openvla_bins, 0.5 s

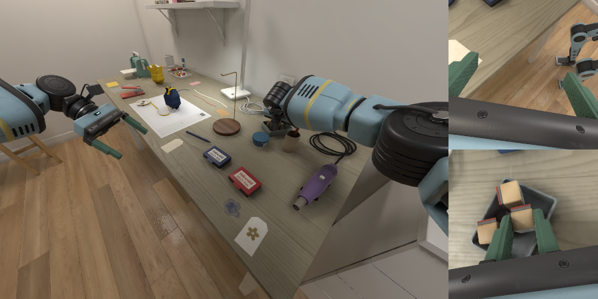R 245 -114 644, 38 21 90, 80 40 -44, 27. L -285 -24 459, 75 59 30, -23 66 -72, 110. Camera 403, 0 -73 -68

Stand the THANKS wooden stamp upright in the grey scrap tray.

128 128 128 129 128 128 97 128 128 128 128 128 128 254
